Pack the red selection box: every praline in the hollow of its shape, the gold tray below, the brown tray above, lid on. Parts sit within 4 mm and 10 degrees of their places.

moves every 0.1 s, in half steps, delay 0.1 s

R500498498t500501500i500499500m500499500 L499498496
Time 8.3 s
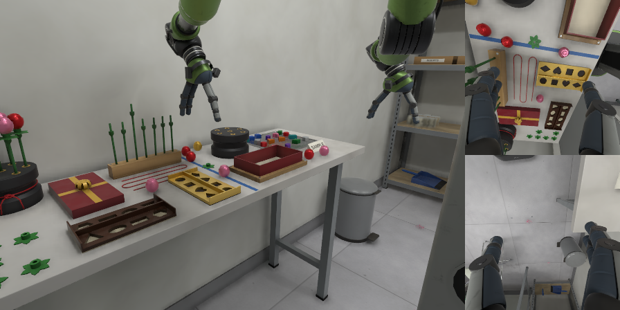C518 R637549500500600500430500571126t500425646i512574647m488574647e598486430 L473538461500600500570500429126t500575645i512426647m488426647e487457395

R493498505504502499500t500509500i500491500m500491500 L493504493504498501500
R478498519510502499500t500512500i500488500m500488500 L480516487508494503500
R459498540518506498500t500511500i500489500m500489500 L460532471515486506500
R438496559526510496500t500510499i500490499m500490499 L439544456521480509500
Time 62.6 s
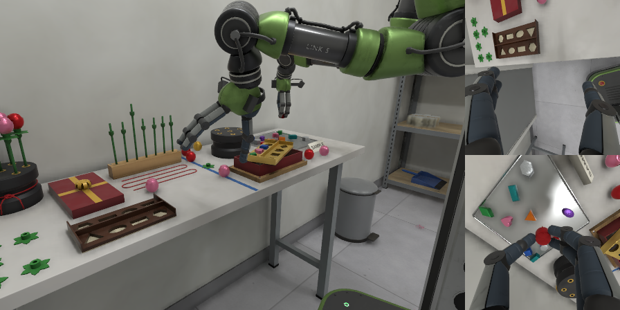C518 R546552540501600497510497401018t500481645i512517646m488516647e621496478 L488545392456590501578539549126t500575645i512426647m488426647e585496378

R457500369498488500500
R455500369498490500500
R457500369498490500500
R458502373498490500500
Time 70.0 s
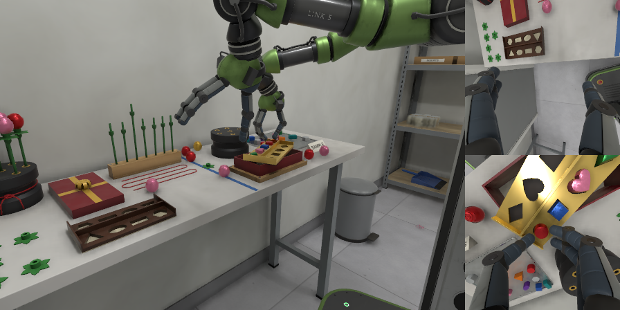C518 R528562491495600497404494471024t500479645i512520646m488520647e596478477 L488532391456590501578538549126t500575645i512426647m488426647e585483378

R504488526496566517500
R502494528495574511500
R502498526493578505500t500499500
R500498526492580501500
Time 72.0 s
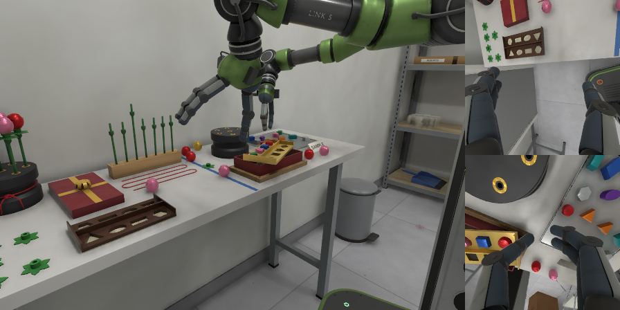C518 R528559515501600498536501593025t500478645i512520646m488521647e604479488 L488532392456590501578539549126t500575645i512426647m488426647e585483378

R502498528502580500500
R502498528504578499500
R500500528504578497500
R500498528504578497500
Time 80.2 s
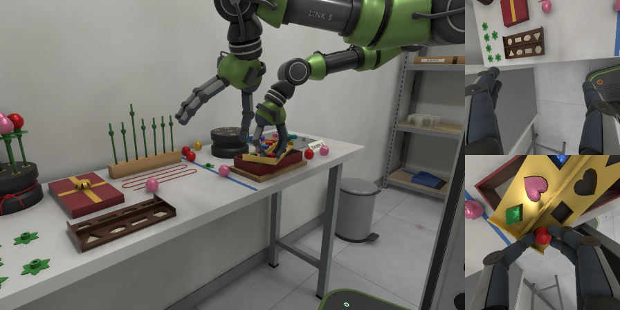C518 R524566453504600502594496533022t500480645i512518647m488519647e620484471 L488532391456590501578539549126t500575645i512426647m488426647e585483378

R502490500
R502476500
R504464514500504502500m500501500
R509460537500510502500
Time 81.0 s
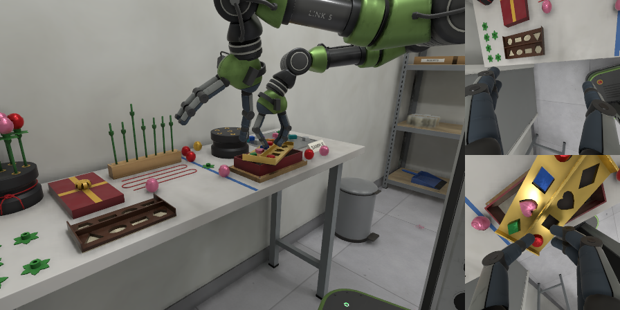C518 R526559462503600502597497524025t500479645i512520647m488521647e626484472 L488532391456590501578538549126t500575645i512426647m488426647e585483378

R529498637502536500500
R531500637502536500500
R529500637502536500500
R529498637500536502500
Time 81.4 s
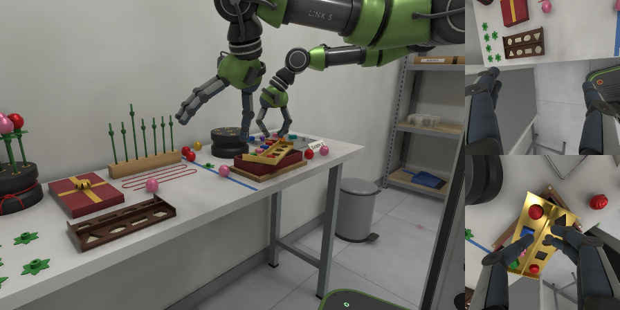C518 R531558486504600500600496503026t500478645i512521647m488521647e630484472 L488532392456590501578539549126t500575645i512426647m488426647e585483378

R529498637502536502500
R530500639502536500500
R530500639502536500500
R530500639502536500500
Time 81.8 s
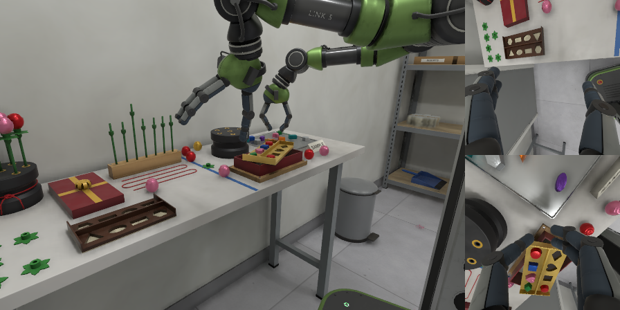C518 R537558512503600499598497479026t500478645i512521647m488521647e628484473 L488532392456590501578539549126t500575645i512426647m488426647e585483378

R529498637502536500500
R529498637502536500500
R530498639502536500500
R530498639502536500500
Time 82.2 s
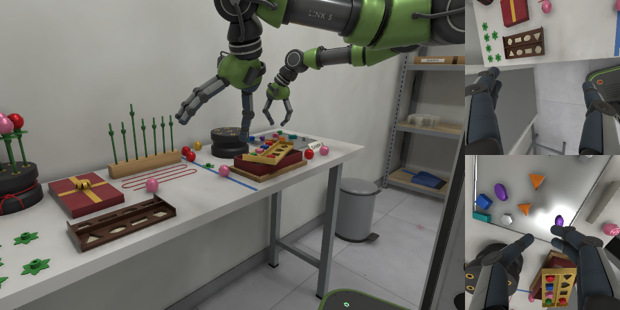C518 R542558533503600498592497461026t500478645i512521647m488521647e624484476 L488532392456590501578539549126t500575645i512426647m488426647e585483378

R530498639500536498500
R529500637500538498500
R527504634502536498500
R526516626502534500500
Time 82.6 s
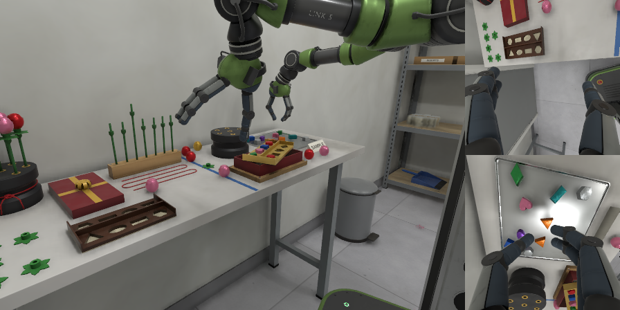C518 R547559557503600497581496442026t500478645i512521647m488521647e617482486 L488532392456590501578539549126t500575645i512426647m488426647e585483378

R523534608502528500500
R520556582502522500500
R513564553502514500500
R508556527
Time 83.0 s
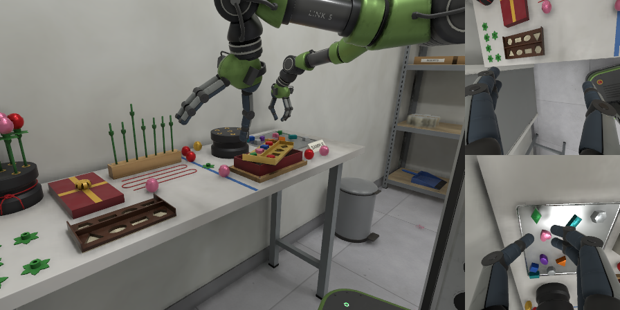C518 R551564576503600497570496428026t500478645i512521647m488521647e610478499 L488532392456590501578539549126t500575645i512426647m488426647e585483378

R503538510
R502518500
hold
R502500498500500500500
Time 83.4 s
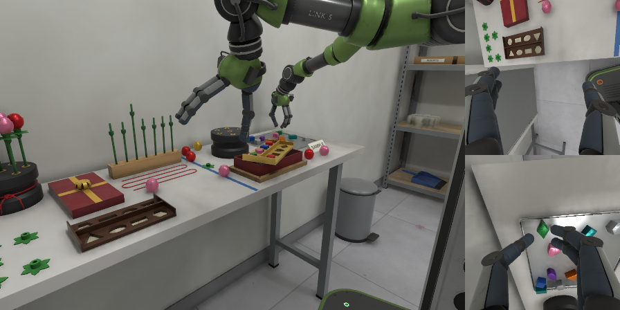C518 R552572580503600497567496426026t500478645i512521647m488521647e606475506 L488532392456590501578539549126t500575645i512426647m488426647e585483378

R502498498
hold
hold
hold
hold
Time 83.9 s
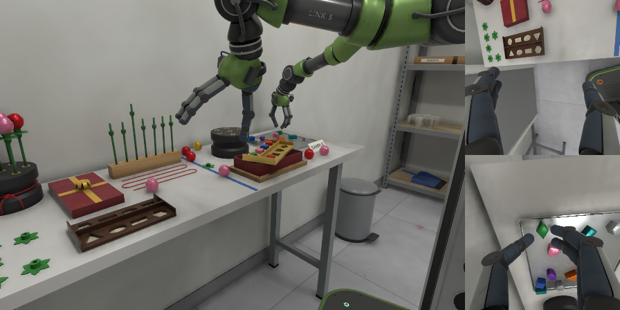C518 R552572580503600497567496426026t500478645i512521647m488521647e606475506 L488532392455590501578539549126t500575645i512426647m488426647e585483378

hold
R500498498
hold
R500498498
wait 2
R502510498t500501500i500498500m500498500
R500520500500502500500t500504499i500496499m500496499
R500528500t500501500i500499500m500499500
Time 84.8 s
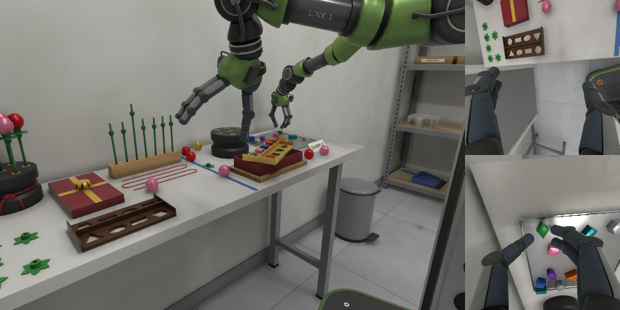C518 R552573580503600497567496426026t500478645i512521647m488521647e606475506 L488532392455590501578539549126t500575645i512426647m488426647e585483378

R500528500t500504499i500497499m500497499
R500522498t500500501i500499500m500499500
R502516498t500503499i500497499m500497499
Rt500499500i500501500m500501500
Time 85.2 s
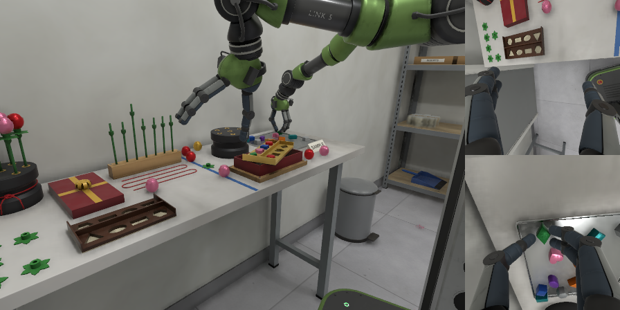C518 R552578580503600497567496426020t500481645i512518646m488518646e603472510 L488532392456590501578539549126t500575645i512426647m488426647e585483378

hold
Rt500499501i500501501
hold
hold
Rt500505500i500495500m500496500
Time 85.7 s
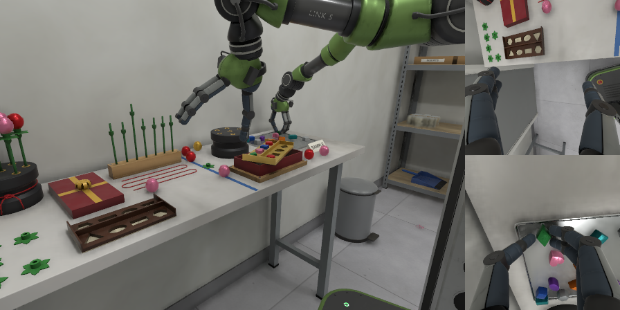C518 R552579580503600497567496426021t500480645i512518647m488518646e602472511 L488532392455590501578539549126t500575645i512426647m488426647e585483378

hold
Rt500505500i500495500
Rt500499500i500500499m500496501
Rt500503499i500497499m500499500
Rt500506498i500495498m500497499
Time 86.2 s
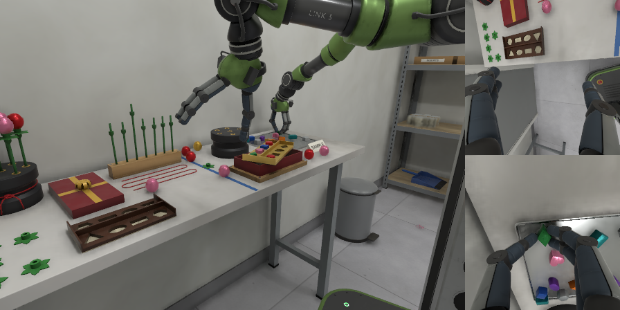C518 R552579580503600497567496426016t500483646i512516647m488516647e602472511 L488532392455590501578539549126t500575645i512426647m488426647e585483378

R500492500t500506498i500496499m500499499
R500476500m500498499
R500454498i500496499
R501430494500496500500t500504499m500497499
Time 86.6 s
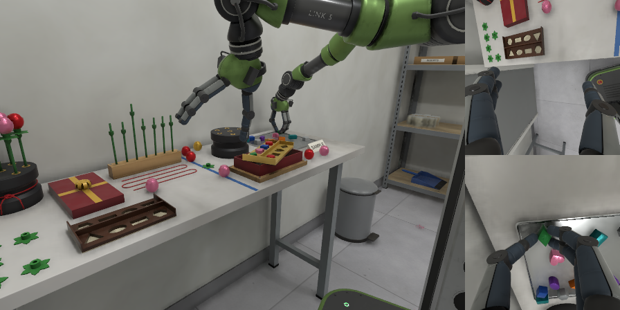C518 R552578580503600497567496426014t500484645i512516647m488516647e603472510 L488532392456590501578539549126t500575645i512426647m488426647e585483378

R501412482500484502500
R499404466500466502500i500495499
R499420448501448504500t500505498m500496498
R495448434501432504500i500494498
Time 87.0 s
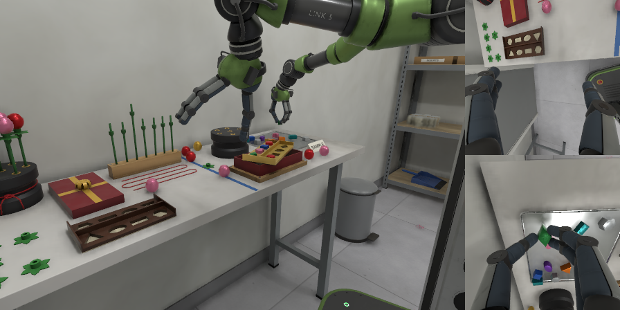C518 R551564578502600497573497431014t500484646i512516647m488516647e609478501 L488532392455590501578539549126t500575645i512426647m488426647e585483378

R496478426499424504500t500506498
R493494424499420504500
R493498424499420504500
R493498424501420506500
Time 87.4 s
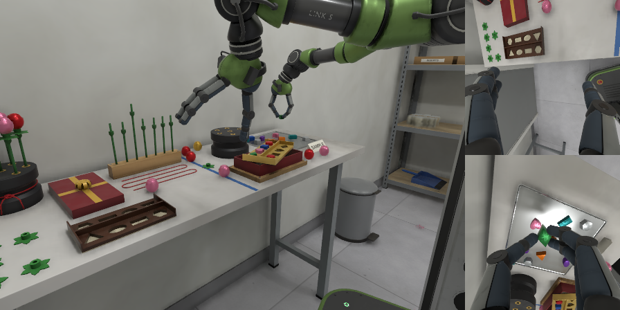C518 R550558566501600498594498467013t500485645i512515647m488515646e615481493 L488532392455590501578539549126t500575645i512426647m488426647e585483378

R495500422501420506500
R495498424501420506500
R495498424501420504500
R493498424503420504500
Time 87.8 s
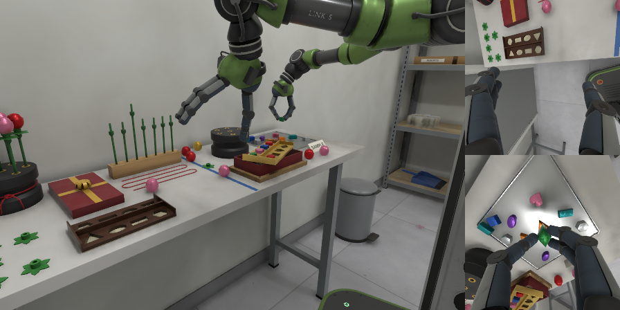C518 R549558553499600499599501514013t500485645i512515647m488515646e617482488 L488532392455590501578539549126t500575645i512426647m488426647e585483378

R493500424503420504500
R495500424503420504500
R495498424502420502500
R495498424502420502500
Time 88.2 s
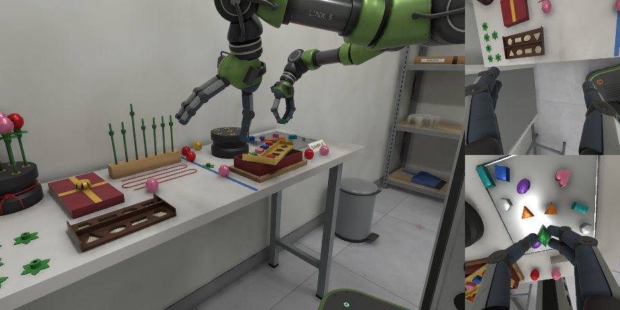C518 R547558538497600501577502563013t500485645i512515647m488515646e618483485 L488532392456590501578539549126t500575645i512426647m488426647e585483378

R495498424502420502500
R495500424503422504500
R495500424503422504500
R495500424504422501500
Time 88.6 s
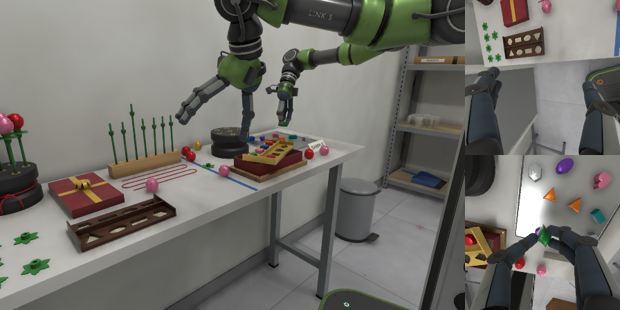C518 R546558527495600501545501589013t500485645i512515647m488515646e617483484 L488532392455590501578539549126t500575645i512426647m488426647e585483378

R495498424504420501500
R495498424506420501500
R495498424506420501500
R495498424506422501500
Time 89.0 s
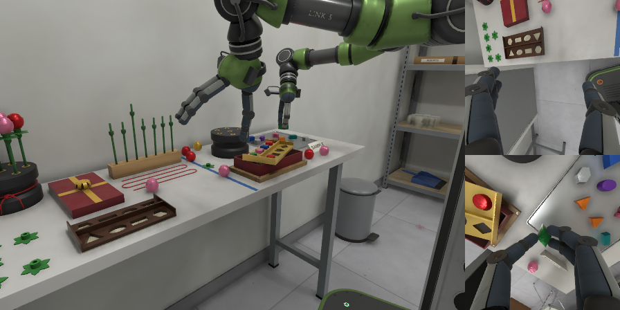C518 R544558512493600502493498600013t500485645i512515647m488515646e616483481 L488532392456590501578539549126t500575645i512426647m488426647e585483378

R495500424506422501500
R495500424508422503500
R495500422511422507500
R497498422512422511500
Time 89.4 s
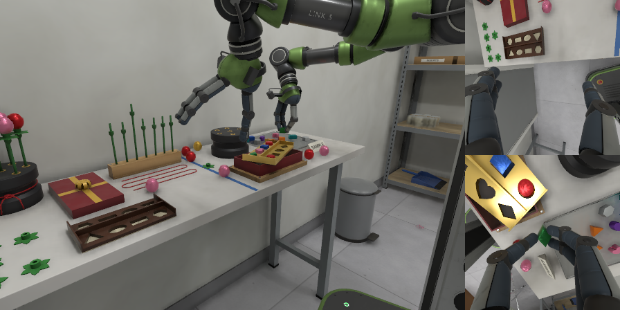C518 R543558501492600503453493588013t500485645i512515647m488515646e616483479 L488532392456590501578539549126t500575645i512426647m488426647e585483378

R498504426511426509500
R499512434509432505500
R497520450506446497500
R496520470501466492500
